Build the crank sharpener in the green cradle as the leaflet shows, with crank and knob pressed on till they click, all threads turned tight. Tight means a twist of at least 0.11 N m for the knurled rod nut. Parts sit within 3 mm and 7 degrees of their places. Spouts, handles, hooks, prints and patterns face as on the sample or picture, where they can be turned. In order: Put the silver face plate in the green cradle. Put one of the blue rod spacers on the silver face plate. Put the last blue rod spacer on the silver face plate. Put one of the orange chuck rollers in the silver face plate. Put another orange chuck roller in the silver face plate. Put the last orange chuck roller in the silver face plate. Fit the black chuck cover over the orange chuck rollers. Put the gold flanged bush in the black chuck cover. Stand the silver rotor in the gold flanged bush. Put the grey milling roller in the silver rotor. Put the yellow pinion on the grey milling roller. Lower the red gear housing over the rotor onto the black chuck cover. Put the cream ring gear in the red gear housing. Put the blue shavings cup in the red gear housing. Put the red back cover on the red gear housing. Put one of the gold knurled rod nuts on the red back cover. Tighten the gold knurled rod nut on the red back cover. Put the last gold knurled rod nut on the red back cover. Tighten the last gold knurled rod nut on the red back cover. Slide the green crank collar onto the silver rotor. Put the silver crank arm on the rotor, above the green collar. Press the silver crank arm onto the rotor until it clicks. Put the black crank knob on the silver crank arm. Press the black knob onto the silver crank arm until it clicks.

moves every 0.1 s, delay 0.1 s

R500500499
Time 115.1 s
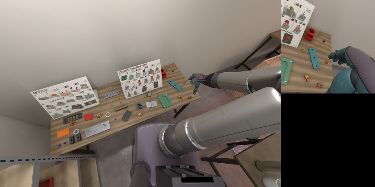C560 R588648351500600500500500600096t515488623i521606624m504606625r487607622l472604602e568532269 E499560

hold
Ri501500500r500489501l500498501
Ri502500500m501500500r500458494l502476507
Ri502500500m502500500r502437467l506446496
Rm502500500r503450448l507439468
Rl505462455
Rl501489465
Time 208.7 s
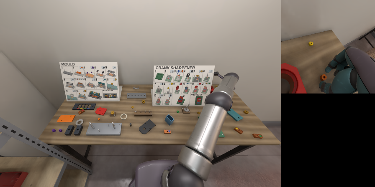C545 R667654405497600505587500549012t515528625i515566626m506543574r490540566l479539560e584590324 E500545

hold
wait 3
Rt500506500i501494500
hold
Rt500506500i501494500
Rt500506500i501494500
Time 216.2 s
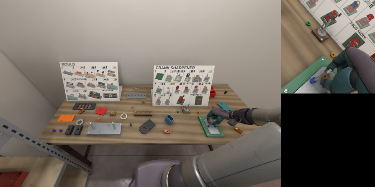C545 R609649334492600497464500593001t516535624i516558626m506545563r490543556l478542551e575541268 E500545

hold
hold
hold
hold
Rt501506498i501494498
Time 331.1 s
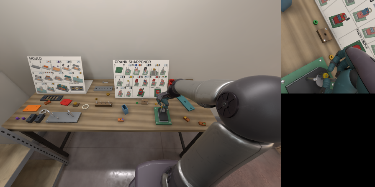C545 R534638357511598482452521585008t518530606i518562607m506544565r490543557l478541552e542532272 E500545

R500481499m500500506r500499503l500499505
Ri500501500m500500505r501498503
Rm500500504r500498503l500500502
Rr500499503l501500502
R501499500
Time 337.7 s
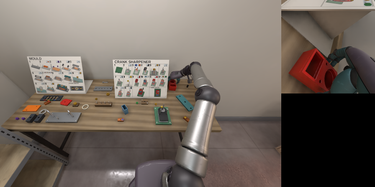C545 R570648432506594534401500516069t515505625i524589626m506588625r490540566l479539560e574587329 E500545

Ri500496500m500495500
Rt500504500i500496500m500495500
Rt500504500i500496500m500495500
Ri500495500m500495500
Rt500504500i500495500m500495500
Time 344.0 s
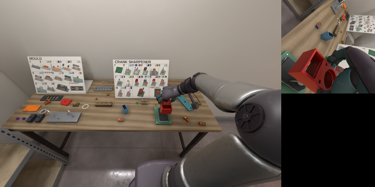C545 R536621354500594534400500501053t515511624i523579625m506579625r490542556l478541551e545531264 E500545

R500505499
R500505499
hold
hold
hold
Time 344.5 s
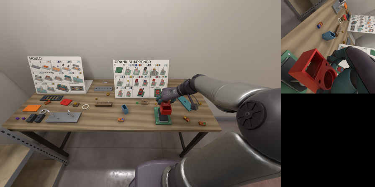C545 R536624354500594534400500500053t515511624i523579625m506579625r490542556l478541551e546531265 E500545

hold
R501508499
R501516499
R501524499i500489499r500501500
R500526499m499487496
R500526499
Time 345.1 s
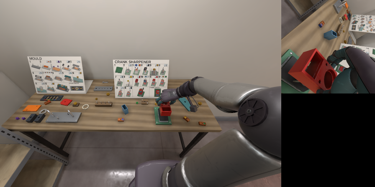C545 R536628354500594534400500500053t515511624i524579625m506579625r490542556l478541551e548532267 E500545

R500524499
R500520499
R500515499
R500509499
hold
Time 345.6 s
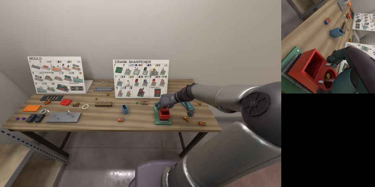C545 R536637354500594534400500500053t515511624i524579626m506578625r490543556l478541551e553533271 E500545

hold
hold
hold
Rt500512499i500495499m500494498
Rt500501500i500500501m500499500
Rt500498500i500502500m500502500
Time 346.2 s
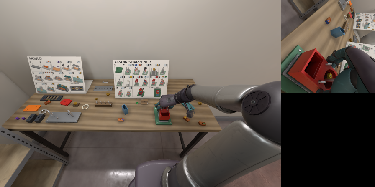C545 R536638354500594534400500500053t515511624i524579626m506578625r490543556l478541551e554533272 E500545

Rt500496500i500504500m500504500
Rt500493500i500510499m500509500r500499502l500499501
Rm500508500r500498504l501497503
Rt500498500i499505500r500499503l501498505
Rt500501500r500499506
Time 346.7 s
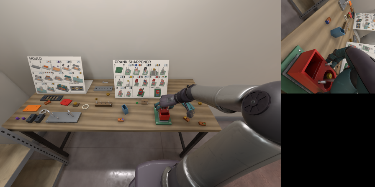C545 R536638354500594534400500500069t515504624i524588625m506587625r490542558l478540552e554533272 E500545

hold
Ri500499500r500499505l500500502
Rr500500502
Rr500500502l500500502
R501493499
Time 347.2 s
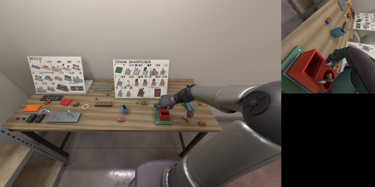C545 R536638354500594534400500500069t515504624i524589626m506589625r490540565l479539557e554533272 E500545

R501482499l500500502
R501469500
R501459500
R500457500
R500460499
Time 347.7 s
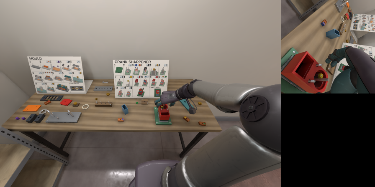C545 R536629354500594534400500500069t515505624i524589626m506589625r490541566l478539559e550532268 E500545

R499470499
R500482499
hold
hold
hold
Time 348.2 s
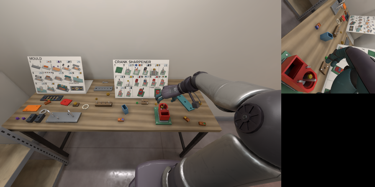C545 R536620354500594534400500500069t515505624i524589626m506589625r490541566l478539559e544531264 E500545

hold
Ri500501500m500499500
Rt500496500i498505500m499488498
Rt500490500i495511500m499466482
Rt500486499i494514498m500460463
Rt500488499i494511498m501470459
Rt500493499m501488472
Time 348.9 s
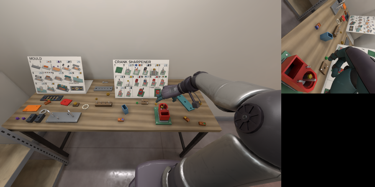C545 R536620354500594534400500500068t515493624i518602625m505550597r490541566l478539559e544531264 E500545

hold
Rm500499494
Rm500500495
B500502500
B500509500
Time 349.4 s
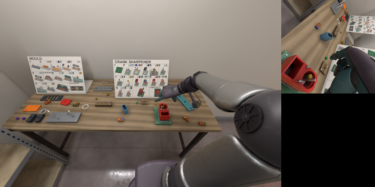C545 R536620354500594534400500500071t515488623i515606624m506543575r490541566l478539559e544531264 E500545

B501521500
B501533500
B500544500
B500552500
B500559500
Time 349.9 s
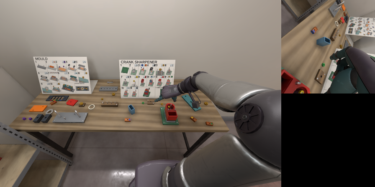C545 R535620354500594534400500500072t515488623i515606624m506543574r490541566l478539559e546531264 E500545

B501564500
B500568499
B500571499
B500571500
B501569500
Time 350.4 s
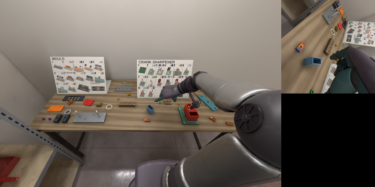C545 R536620354500594534400500500072t515488623i515606624m506543574r490541566l478539559e548531264 E500545

B501565500
B500559500
B500552500
B500543500
B500533500
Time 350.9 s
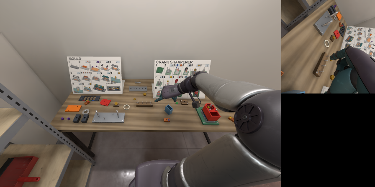C545 R536620354500594534400500500072t515488623i515606624m506543574r490541566l478539559e547531264 E500545

B500522500
B500511500
hold
hold
hold
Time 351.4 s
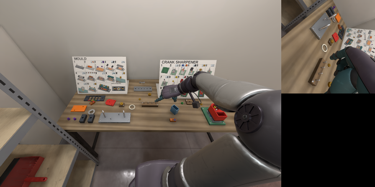C545 R536620354500594534400500500072t515488623i515606624m506543574r490541566l478539559e544531264 E500545

hold
hold
hold
hold
R498494503500503500500t500508501i500493501
R496489508499507500500t500511501i500489501
